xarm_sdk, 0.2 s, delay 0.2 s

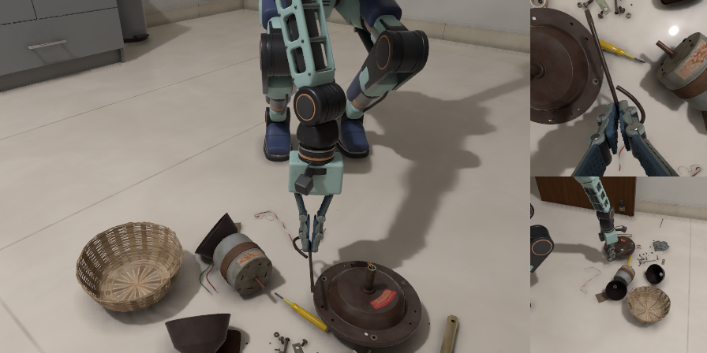R 523 -120 99, 9 -1 -100, -16 -99 0, 5. Camera 1139 -259 636, -85 7 -53, 8 100 0
arm.set_servo_cartesian([522.6, -119.8, 98.8, -180.0, -5.1, -9.2])
arm.set_gripper_position(28)

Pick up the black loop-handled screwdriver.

arm.set_servo_cartesian([529.3, -85.6, 162.0, -180.1, -4.3, -7.7])
arm.set_gripper_position(3)
